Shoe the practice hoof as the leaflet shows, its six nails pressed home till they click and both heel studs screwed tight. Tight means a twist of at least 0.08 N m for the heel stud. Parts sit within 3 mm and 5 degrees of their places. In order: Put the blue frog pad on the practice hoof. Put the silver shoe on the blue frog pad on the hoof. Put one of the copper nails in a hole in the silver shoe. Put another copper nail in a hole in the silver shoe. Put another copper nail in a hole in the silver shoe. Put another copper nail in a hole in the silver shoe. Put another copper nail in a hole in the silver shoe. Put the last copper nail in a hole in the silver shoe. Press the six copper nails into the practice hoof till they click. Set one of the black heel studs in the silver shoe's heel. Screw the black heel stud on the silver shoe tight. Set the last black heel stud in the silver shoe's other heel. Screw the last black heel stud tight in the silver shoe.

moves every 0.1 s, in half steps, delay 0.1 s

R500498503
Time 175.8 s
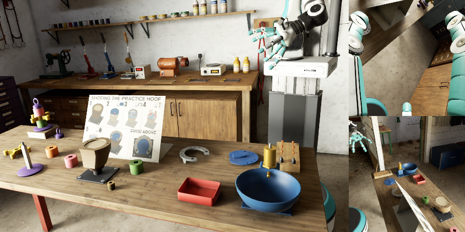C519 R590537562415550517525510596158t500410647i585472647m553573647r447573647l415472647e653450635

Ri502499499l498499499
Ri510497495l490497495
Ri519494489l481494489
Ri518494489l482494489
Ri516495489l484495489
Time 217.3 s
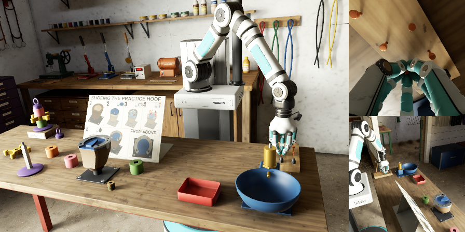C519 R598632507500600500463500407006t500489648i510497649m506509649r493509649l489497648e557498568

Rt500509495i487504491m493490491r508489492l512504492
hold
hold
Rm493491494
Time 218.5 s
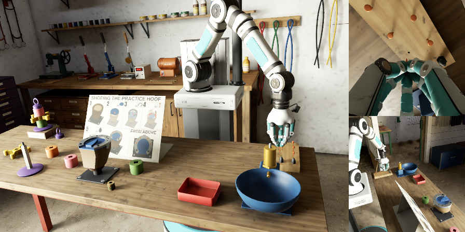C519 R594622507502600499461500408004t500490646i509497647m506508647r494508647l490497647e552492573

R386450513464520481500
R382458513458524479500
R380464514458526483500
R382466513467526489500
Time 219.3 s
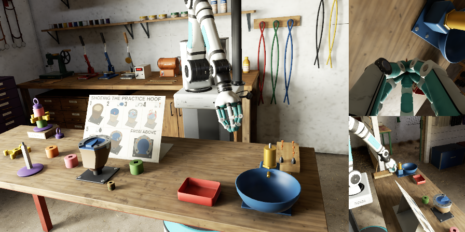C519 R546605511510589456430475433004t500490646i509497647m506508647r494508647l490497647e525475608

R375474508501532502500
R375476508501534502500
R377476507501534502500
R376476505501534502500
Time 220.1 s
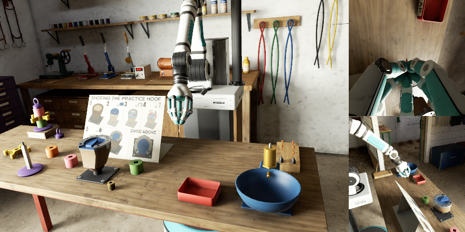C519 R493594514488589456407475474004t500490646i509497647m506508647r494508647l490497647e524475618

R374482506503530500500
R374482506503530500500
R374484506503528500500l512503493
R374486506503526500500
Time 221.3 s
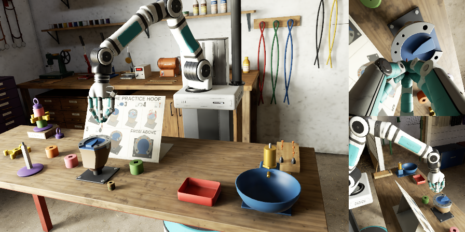C519 R414587519489599489403491522004t500490646i509497647m506508647r494508647l490497647e491486589

R416520506514512485500
R446526504507508493500
R477524502
R497512502
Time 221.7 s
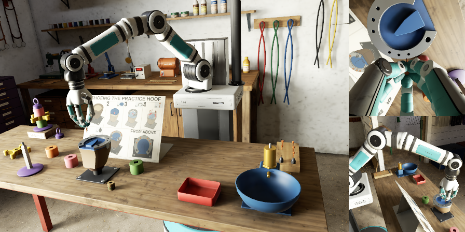C519 R397592520501600500404501530004t500490646i509497647m506508647r494508647l490497647e474500580

hold
R503498500
hold
hold
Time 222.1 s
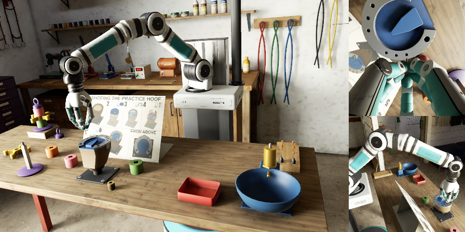C519 R396594520500600500405500530004t500490646i509497647m506508647r494508647l490497647e474501579

Rt500506497i488504493r507489492l512504492
R503496500
hold
R503498500
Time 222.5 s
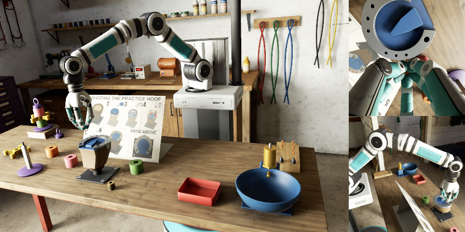C519 R397593520500600500404500530004t500490647i509497647m506508647r494508647l490497647e474501579

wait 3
R503500500
R504504499
R506508498498502501500
R504508499
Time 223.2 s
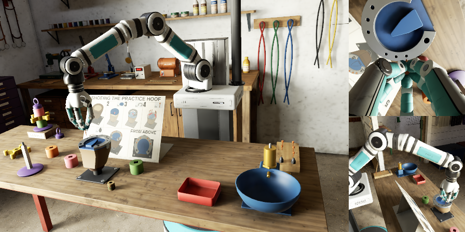C519 R397594520500600500404500530004t500490647i509497647m506508647r494508647l490497646e474501579

R502508503500500500500
R501508504
R498506504t500507496r507490493l512503493
R498504504
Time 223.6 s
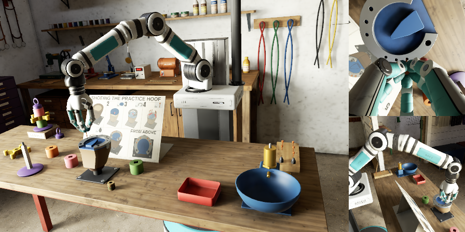C519 R397596520500600500405500530004t500490647i509497647m506508647r494508647l490497646e474501579

R501504504
R502504503
R501502502
R503504500
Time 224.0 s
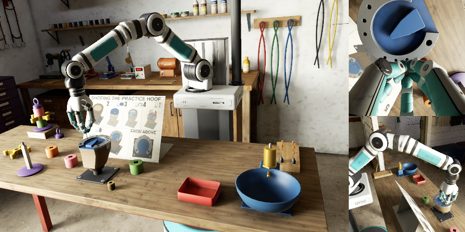C519 R397598520500600500405500530004t500490647i509497647m506508647r494508647l490497647e473501579

R503504500
R501506502
R500506503
R501508504
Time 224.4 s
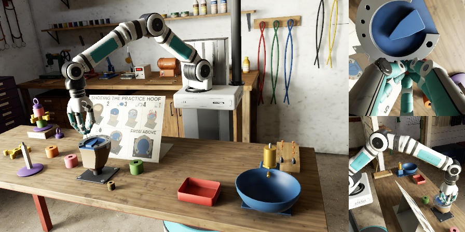C519 R397599520500600500405500530004t500490647i509497647m506508647r494508647l490497647e473502579

R502510503
R502510503
R501508502
R501508502
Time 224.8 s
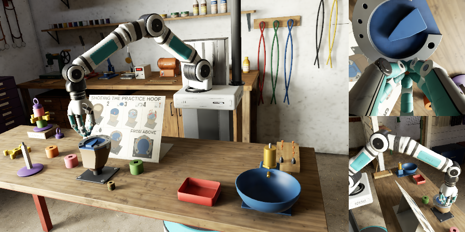C519 R397602520500600500405500530004t500490647i509497647m506508647r494508647l490497647e472502578

R501508502
R501506502
hold
hold
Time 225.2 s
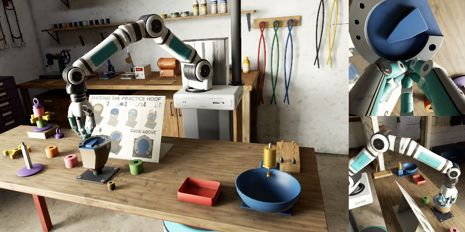C519 R397604520500600500405500530004t500490647i509497647m506508647r494508647l490497647e472503578

hold
Rt500504498i493502496m496496497r503495497l506502497
Rt500501500i499500500m500499500r500499500l501500500
Rt500499500i501500500m500501500r500501500l499500500
Rm500501500
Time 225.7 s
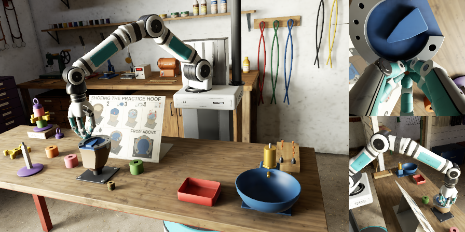C519 R397604520500600500405500530006t500489647i510496648m506509647r493509647l490496647e472503578

Rt500499499i501500499m500501499r500500499l500500499
Rt500499499m501501499r499501499l499499499
Rt500497499i503499499m502502499r498502499l497499499
Rt500498500i504499500m502502500l498499500
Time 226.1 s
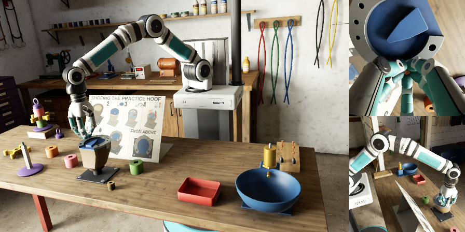C519 R397604520500600500405500530009t500488646i511496647m507510647r493510647l488496647e472503578

Ri502499500
Ri501500500
R506488501
R512470499
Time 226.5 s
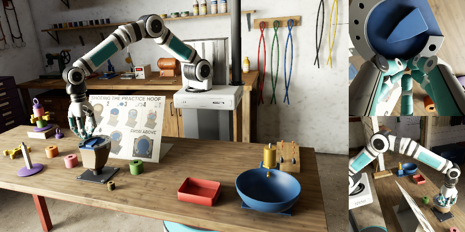C519 R397604520500600500405500530013t500486646i514495647m509512647r491512646l486495647e472503578

R537462490496496505500t500496500i503499500m502503500r498503500l497499500
R572472480491488511500
R599484473484484519500t500497500
R606492473474484526500
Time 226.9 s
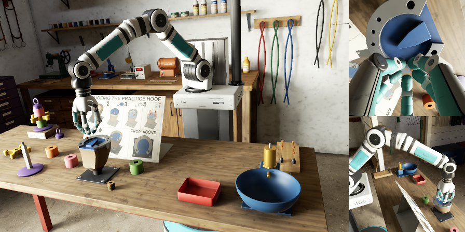C519 R405598518496600497404497526018t500483646i516495647m510514647r490514646l484495647e479496580

R609496477471484528500
R616500476470482527500
R623502476472480523500
R627504478482478513500
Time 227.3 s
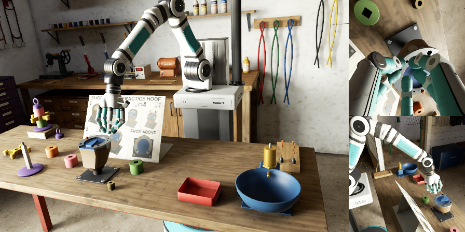C519 R428597511478594475403482516020t500482646i517494647m511515647r489515646l483494647e499483590

R625506479492478503500
R624506480497476500500
R623506483497474500500
R624506488497474500500
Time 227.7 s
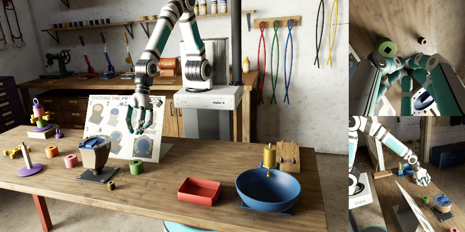C519 R456598505477590463403476502020t500482646i517494647m511515647r489515646l483494647e511478597

R625508492499474498500
R626508494499474498500
R626508494498472497500
R626508498499470496500
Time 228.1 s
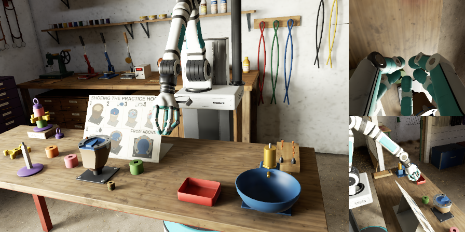C519 R483600503484589458405475483020t500482646i517494647m511515647r489515646l483494647e518477601

R624510502500470497500
R624510502499470498500
R625512506499470498500
R626512508500470497500
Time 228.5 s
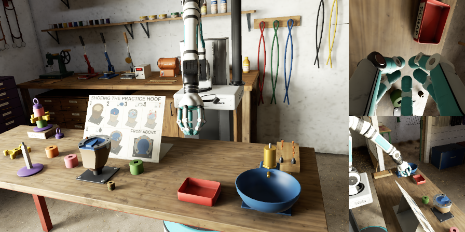C519 R511602502495589455410476463020t500482646i517494647m511515647r489515646l483494647e522476603

R626512511500470497500
R625514514500470497500
R626514518500468497500
R626514521502468499500
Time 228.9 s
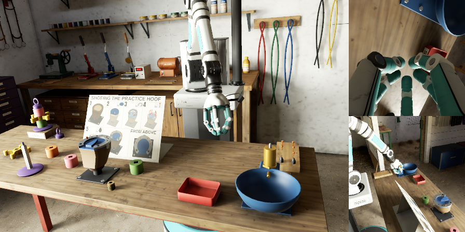C519 R539605504505589455421476444020t500482646i517494647m511515647r489515646l483494647e526476603

R624514522504470499500
R625516524517470503500
R625516524531470510500
R626518525542472517500
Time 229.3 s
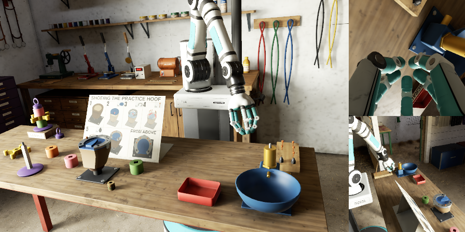C519 R566609509514591462436479426020t500482646i517494647m511515647r489515646l483494647e531477598

R623520528545472522500
R611522529540474521500
R596522527529478516500
R567522521516486508500
